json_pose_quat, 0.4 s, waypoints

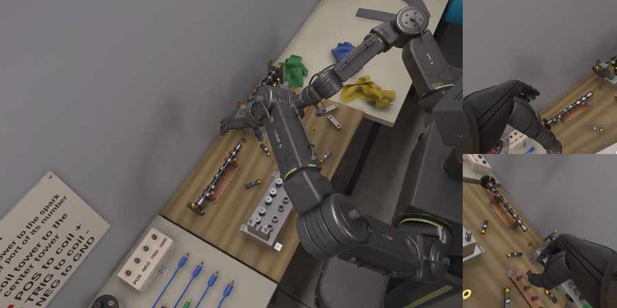R 509 -152 183, -1 1 -100, 98 19 -1, 14, tips 12 21 105, 12 59 105, 5 36 62, -9 34 55, -18 32 50. L 565 86 374, 0 0 -100, -100 0 0, 81, tips 13 10 103, 18 -89 104, 3 -90 105, -11 -90 102, -24 -88 86. Base. Camera 275 560 1108, 33 -45 -83, -88 -46 -10
{"right": {"position": [0.509, -0.152, 0.183], "rotation": [0.006, -0.635, -0.773, -0.002], "gripper": 0.014, "thumb": [0.012, 0.021, 0.105], "index": [0.012, 0.059, 0.105], "middle": [0.005, 0.036, 0.062], "ring": [-0.009, 0.034, 0.055], "little": [-0.018, 0.032, 0.050]}, "left": {"position": [0.565, 0.086, 0.374], "rotation": [0.000, 0.707, -0.707, -0.001], "gripper": 0.081, "thumb": [0.013, 0.010, 0.103], "index": [0.018, -0.089, 0.104], "middle": [0.003, -0.090, 0.105], "ring": [-0.011, -0.090, 0.102], "little": [-0.024, -0.088, 0.086]}, "base": [0.000, 0.000, 0.000]}

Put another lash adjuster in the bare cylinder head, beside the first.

{"right": {"position": [0.541, -0.226, 0.082], "rotation": [0.002, -0.635, -0.773, 0.001], "thumb": [0.013, 0.022, 0.105], "middle": [0.005, 0.037, 0.062], "little": [-0.018, 0.032, 0.049]}}
